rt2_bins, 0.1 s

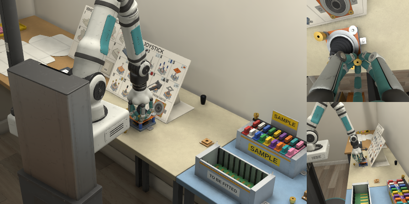R 435 58 879, 9 6 -99, -96 -27 -10, 19, tips 0 -18 148, 17 -6 148, 10 14 147, -10 14 147, -17 -6 147. Base. Camera -980 -1042 2034, 69 50 -52, 59 -81 0

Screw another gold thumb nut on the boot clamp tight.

0 128 128 128 124 126 167 225 128 128 128 129 129 128 128 129 128 128 128 128 128 128 128 128 128 128
